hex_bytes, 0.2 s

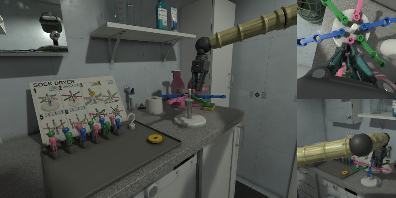R 263 127 798, -18 97 -15, -65 0 76, 11. Base. Camera 307, -1 22 98, 100 5 0

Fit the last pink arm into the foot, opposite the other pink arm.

7E07FC875800800800FFE800800800
